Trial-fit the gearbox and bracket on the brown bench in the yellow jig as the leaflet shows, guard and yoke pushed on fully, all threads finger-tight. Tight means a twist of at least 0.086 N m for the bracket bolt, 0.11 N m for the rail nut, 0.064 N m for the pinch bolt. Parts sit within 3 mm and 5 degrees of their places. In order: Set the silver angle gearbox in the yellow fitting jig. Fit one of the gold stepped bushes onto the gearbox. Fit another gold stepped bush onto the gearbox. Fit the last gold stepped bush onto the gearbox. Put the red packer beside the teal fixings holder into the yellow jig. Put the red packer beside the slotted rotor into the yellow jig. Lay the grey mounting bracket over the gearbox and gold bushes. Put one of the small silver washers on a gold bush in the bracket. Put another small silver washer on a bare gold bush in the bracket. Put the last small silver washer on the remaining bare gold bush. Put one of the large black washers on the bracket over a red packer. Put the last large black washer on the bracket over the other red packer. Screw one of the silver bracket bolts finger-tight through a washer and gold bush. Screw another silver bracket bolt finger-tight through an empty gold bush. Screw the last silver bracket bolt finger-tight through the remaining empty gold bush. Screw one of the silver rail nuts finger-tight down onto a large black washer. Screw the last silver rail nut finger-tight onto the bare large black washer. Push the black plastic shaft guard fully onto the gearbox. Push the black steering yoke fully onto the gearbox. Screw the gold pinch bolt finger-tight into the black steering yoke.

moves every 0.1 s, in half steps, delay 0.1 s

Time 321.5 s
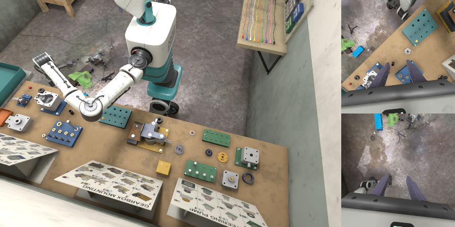C562 R416724587500600500545500590060e486680605 L367724393500600500566500424060e421676345

R499498498
B500500502
B500500508
L500500500 B501500514
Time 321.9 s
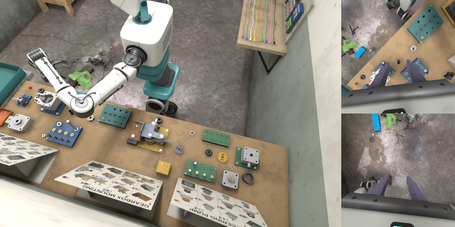C562 R415724590500600500547500588060e485680606 L362724397500600500564500423060e415676347

B501500520
B501500525
L503500498 B502500530
R499500498 B502500536
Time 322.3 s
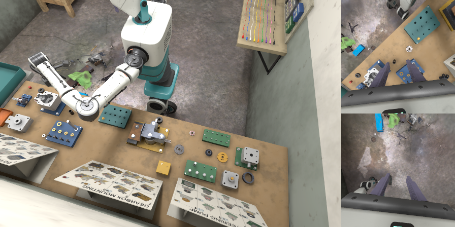C562 R408724586500600500542500591060e477680606 L366724390500600500568500427060e422676343

B502500541
B503500546
B503500551
B503500555
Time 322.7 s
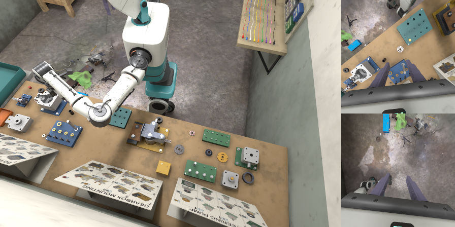C562 R393724575500600500530500595060e459680604 L376724376500600500576500436060e437676337

R499500498 B503500559
L502500499 B503501564
B503501568
L501500497 B503500571
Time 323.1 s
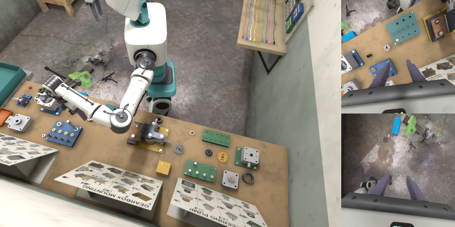C562 R374724557500600500513500599060e433680597 L392724358500600500587500450060e460676330

B503500573
B503500576
B504500579
B504500581
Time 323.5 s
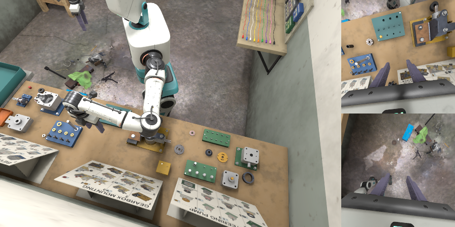C562 R355724530500600500490500600060e404680582 L418724340500600500596500471060e489676328

B504501582
R500500500 B504501584
B504500585
B504500585
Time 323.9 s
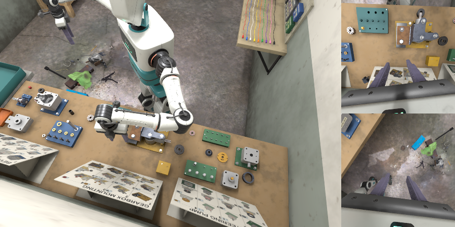C562 R342724496500600500466500594060e376680558 L450724327500600500600500496060e522676334

B504500585
B504500585
B504500584
B504501583
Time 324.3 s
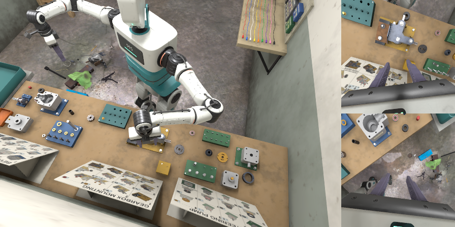C562 R337724458500600500443500582060e354680527 L485724323500600500598500522060e554676348

B503501582
B503500580
B504500578
B504500575
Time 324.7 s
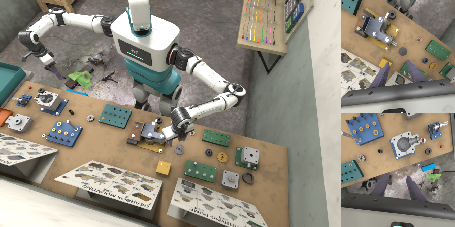C562 R343724422500600500424500565060e342680493 L520724328500600500589500545060e579676369

B503500572
B503500569
B503501566
B503501562
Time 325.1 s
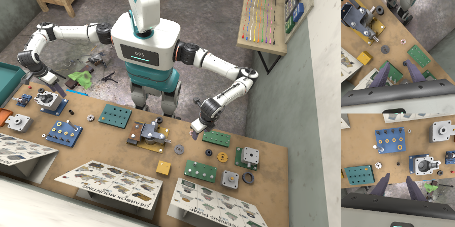C562 R355724392500600500411500546060e338680461 L548724339500600500577500564060e597676393

B503500558
B503500553
R498500501 B502500549
L499500498 B502500544
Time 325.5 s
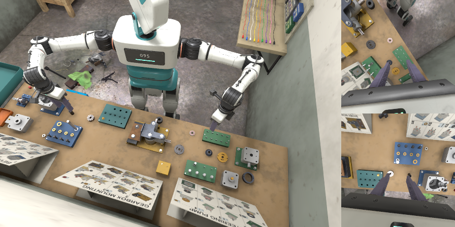C562 R369724370500600500405500530060e340680435 L568724353500600500564500577060e608676414

B502500539
R498500501 B502500533
B501500528
L498500501 B501500523
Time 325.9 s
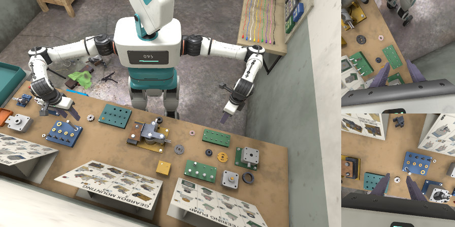C562 R381724356500600500402500518060e344680418 L581724363500600500555500584060e612676429

B501500517
R498500501 L499500498 B500500511
B500500506
hold
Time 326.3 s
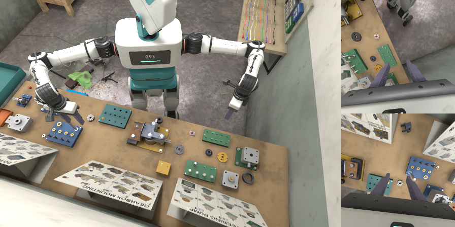C562 R386724351500600500401500513060e347680410 L586724369500600500550500587060e614676436

hold
R497500499500500500471
R488502500500506500500
R477504501500514500500
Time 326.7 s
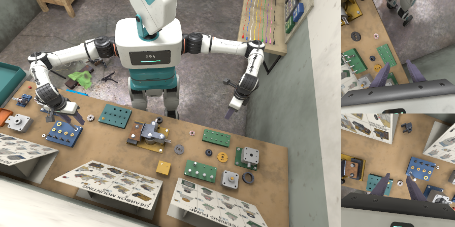C562 R386724351500600500401500512060e347680410 L586724369500600500550500587060e614676436

R455506500500524500500
R434508501500534500500
R420510501500542500500
R411512502500548500500
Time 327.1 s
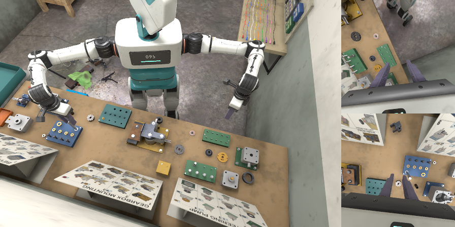C562 R377725351500600500404500529031e345680415 L586724369500600500550500587060e614676436

R408512501500550500500
R407512499498548501500
R410512500499548503500
R410510500501548502500
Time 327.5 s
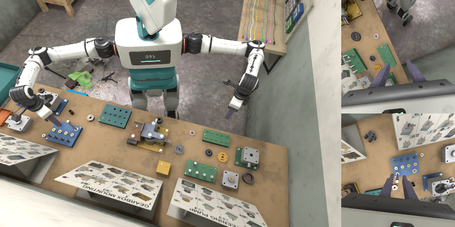C562 R357728351501600500421501562031e343681422 L586724369500600500549500587060e614676437

R410510500500548500500
R408512501498548501500
R408512501499548503500
R412512499501548502500
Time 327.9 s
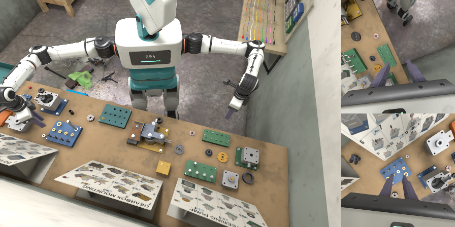C562 R338730351501600500449500586031e342681424 L586724369500600500549500587060e614676437

R422520500501542502500
R436530500499534503500
R460544500499522503500
R478556499498512501500
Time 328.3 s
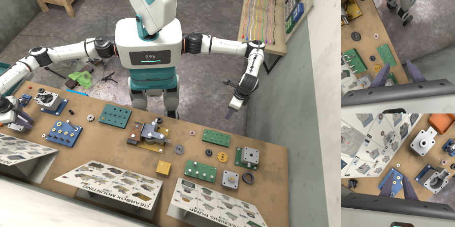C562 R321735352501600501479500598031e343682421 L586724369500600500549500587060e614676437

R490562499
R496560500
R500560500
R502560499
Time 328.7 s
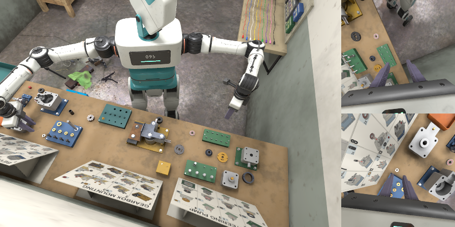C562 R317747352500600500484500599031e343683422 L586724369500600500549500587060e614676437

R502560499
R500558500
R500546500
R500532500
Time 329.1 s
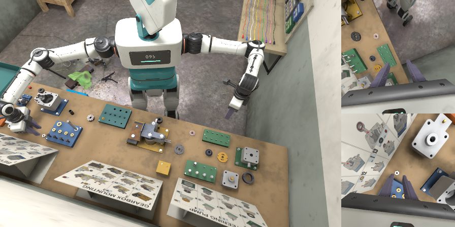C562 R318761351500600500484500599031e343685422 L586724369500600500549500587060e614676436

R500518500
R500510500
hold
hold
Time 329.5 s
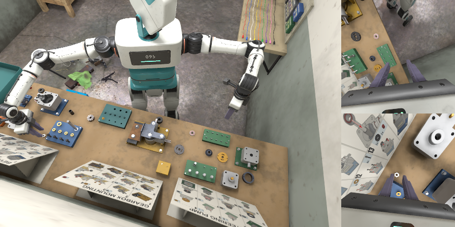C562 R317766351500600500484500599031e343686421 L586724369500600500549500587060e614676436

hold
R500500500
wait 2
R502508496
R504516491501498502500
R502524492
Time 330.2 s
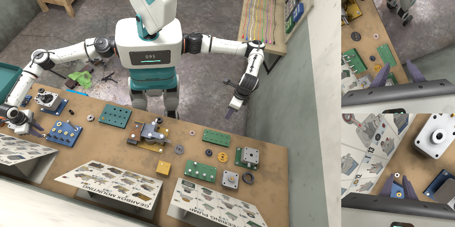C562 R318767351500600500484500599031e343686421 L586724369500600500549500587060e614676436

R501528497
R498526501
R500520500
R500512500
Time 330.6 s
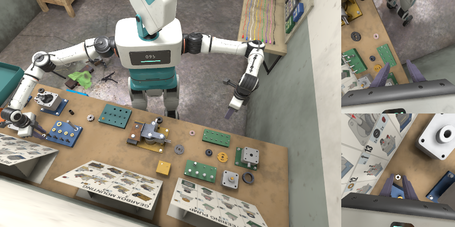C562 R318772350500600500483500599031e344688419 L586724369500600500549500587060e614676436

hold
hold
R500500500500500500469
hold
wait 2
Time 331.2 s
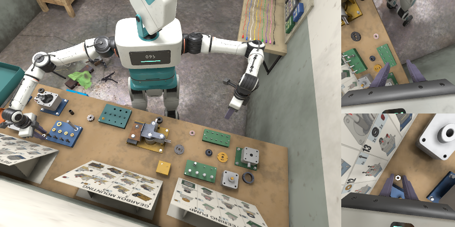C562 R318773350499600500483500599031e344688418 L586724369500600500549500587060e614676436

hold
hold
hold
hold
R500482500
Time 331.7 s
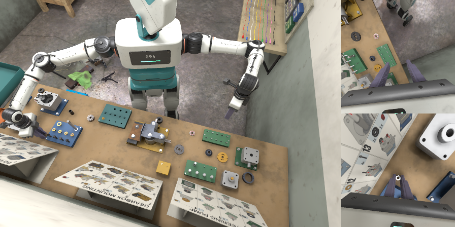C562 R318773350499600500483500599016e344688418 L586724369500600500549500587060e614676436

R500460500
R500430500
R500402500
R500384500
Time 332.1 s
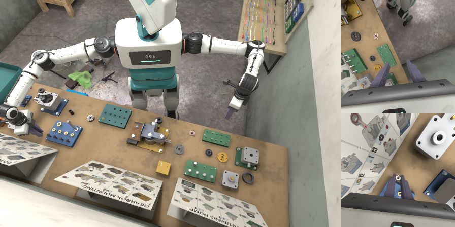C562 R318762350499600500483500599016e343686420 L586724369500600500549500587060e614676436

R503382501502498499500
R512390500502488499500
R525408498502474499500
R546442497500448500500
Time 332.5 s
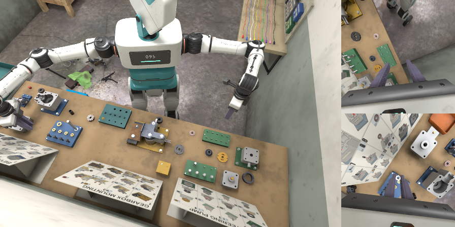C562 R320737350500600500477500597016e343683420 L586724369500600500549500587060e614676436

R567476498500424500500
R581496501502408499500
R587500502502402499500
R590500504502400499500
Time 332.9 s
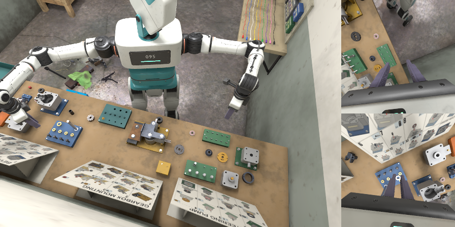C562 R334732350499600500426499568016e343682422 L586724369500600500549500587060e614676436

R591500506502398499500
R590502507501398497500
R588502508501398497500
R589500510501398497500
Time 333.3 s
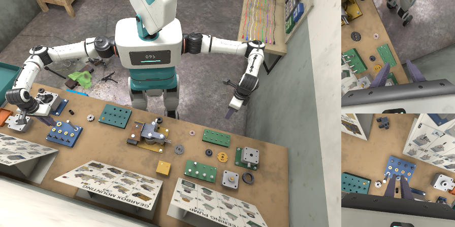C562 R354732351499600500400499497016e342682423 L586724369500600500549500587060e614676436

R589500510502400499500e504496483 Le498500501
R589500510502400499500
R588500508502398499500
R589502510502398499500
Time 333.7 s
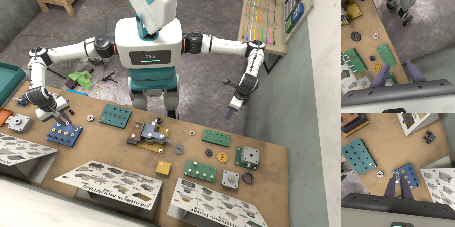C562 R374732353499600500430499428016e343682420 L586724369500600500549500587060e614676436

R589500510501398497500
R589500510501398497500
R589500510502398499500e518502453
R588500508502398499500e521502451
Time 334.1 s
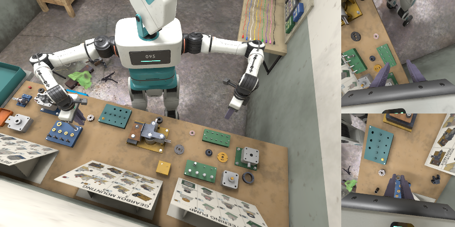C562 R393732355500600500501500400016e346684412 L586724369500600500549500587060e614676436

R588498508499400498500e528502447
R589500510499400498500e535506443
R589500510502398499500e536506442
R588500508502398499500
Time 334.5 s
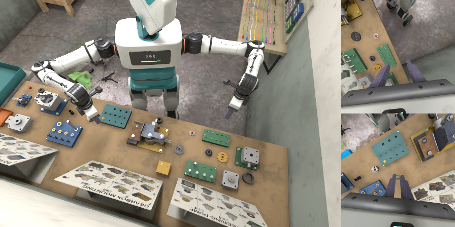C562 R413732358499600500570501429016e352684400 L586724369500600500550500587060e614676436

R588502508501398497500
R589502510501398497500e549488443
R589500510499400498500e555482444 Le500502500
R589498510499400498500e560480445
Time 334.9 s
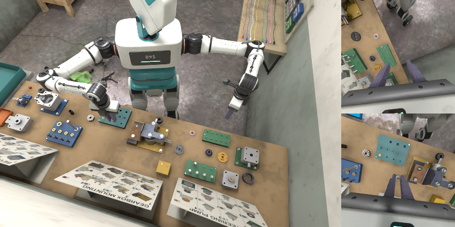C562 R432733360499600501600501498016e363684387 L586724369500600500550500587060e614677436

R588500508501400497500e564478452
R584502509502404499500e564490455
R576508509501412497500e564498462
R556530507499432498500e545514474
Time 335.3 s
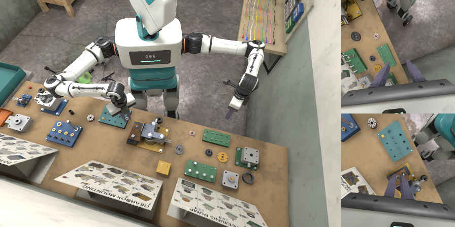C562 R451733362499600501575500566016e377680375 L586724369500600500549500587060e614676437

R535552504499456498500
R518564503501478497500
R506566501
R500558500500498500500
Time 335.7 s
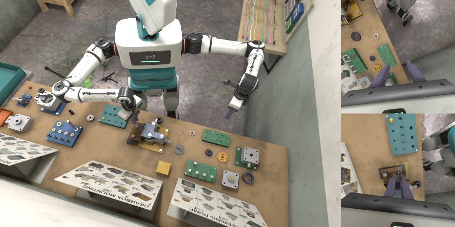C562 R458744362500600501553499585016e384685372 L586724369500600500550500587060e614676436

R500542500
R500524500
R500512500
hold
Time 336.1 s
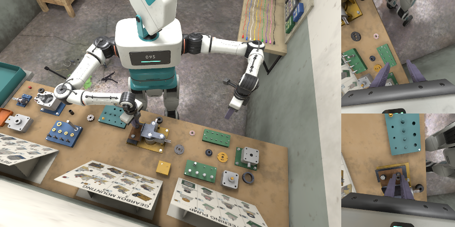C562 R458752362500600501552500585016e384690372 L586724369500600500549500587060e614676436

hold
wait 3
R500508500
R503516501
R503522501
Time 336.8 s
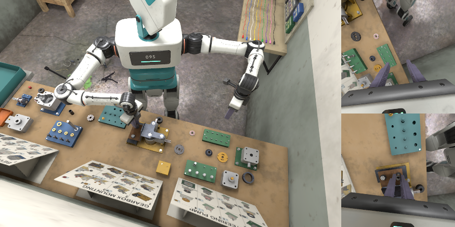C562 R458754362500600501553500585016e384691372 L586724369500600500549500587060e614676436

R503520501
R500516500
R500512500
hold
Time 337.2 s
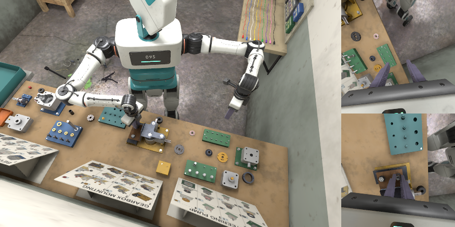C562 R458757362500600501553500585016e384693372 L586724369500600500549500587060e614676436

hold
R500504500500550500500
R500504500500600500500
R500504500498618501500e503506501
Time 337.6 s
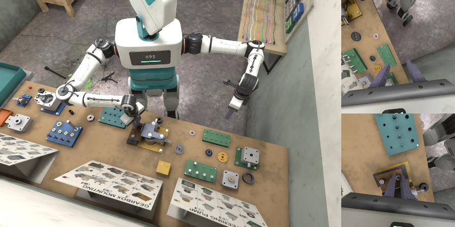C562 R458758362500600501572499569016e384694373 L586724369500600500549500587060e614676436

R500504500498618501500
R500504500500618500500
R501504502500620500500
R501504502501620502500
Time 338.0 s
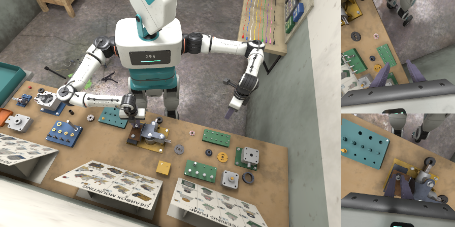C562 R458758362500600500599500488016e384695373 L586724369500600500549500587060e614676437

R503504501500618500500e503508501
R503504501500618500500
R503504501500620500500
R503504501500620500500
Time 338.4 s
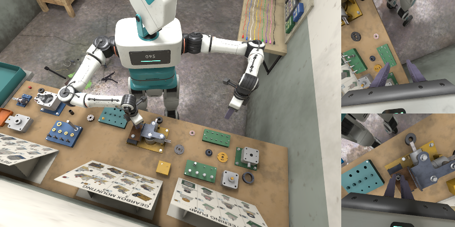C562 R458758362500600500554500416016e384697373 L586724369500600500549500587060e614676437

R503504501500618500500
R504504500500618500500
R503504498500620500500e503510501
R503504498500620500500
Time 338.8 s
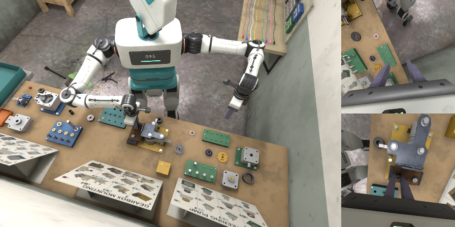C562 R458758363499600500469500405016e385701374 L586724369500600500549500587060e614676437

R503504498500620500500
R503504498500620500500
R502504496500620500500
R502504496498618501500e499494498
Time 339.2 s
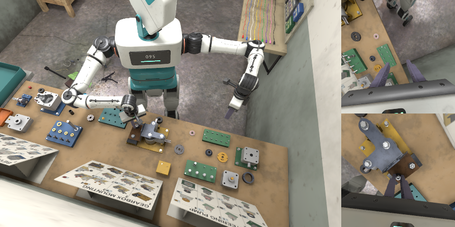C562 R458758363500600501406500465016e386703374 L586724369500600500549500587060e614676437

R501504497498618501500e496486498
R501504497497620499500
R501504497497620499500
R501504497500620500500
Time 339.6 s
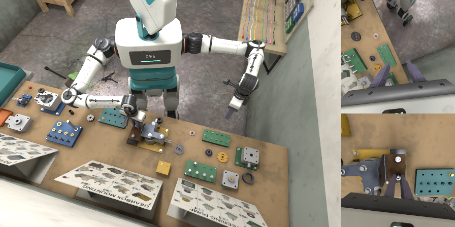C562 R458758363500600500413499550016e386703374 L586724369500600500549500587060e614676437

R501504497500612500500e502514503
R501504497498570501500
R499504498498526501500
hold
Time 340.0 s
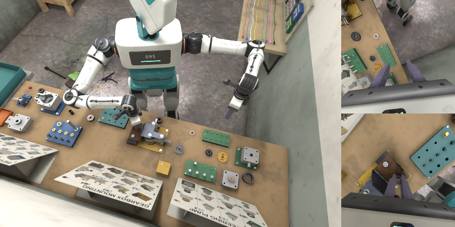C562 R458758363500600501460499592016e386706375 L586724369500600500549500587060e614676437

hold
R499504498500500500510
hold
hold
hold
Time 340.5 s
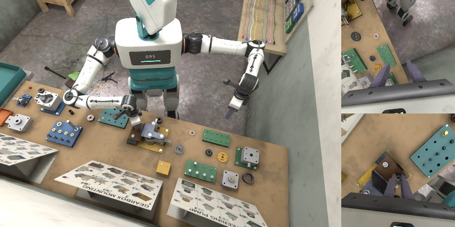C562 R458758363500600501461499592026e386706375 L586724369500600500549500587060e614676437

R500498500500492500500
R500498500500452500500
R502498499499408498500
R502498499499388498500
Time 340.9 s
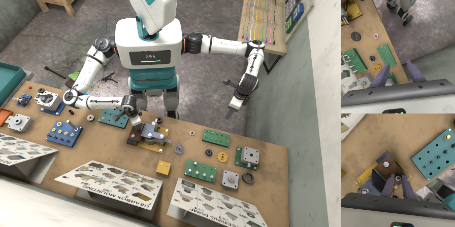C562 R458758362500600501447499585026e386706375 L586724369500600500549500587060e614676436

R500500500500386500500
R500500500500384500500e495480496
R500500500500384500500
R498500501500384500500
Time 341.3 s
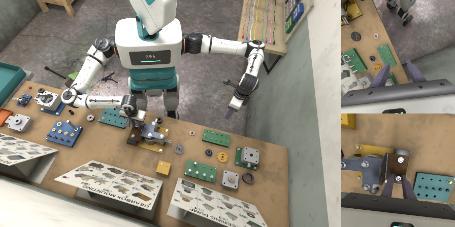C562 R458758362500600500401500516026e385702374 L586724369500600500549500587060e614676436

R500500500500384500500
R500500500500384500500
R500500500500384500500
R500500500500384500500
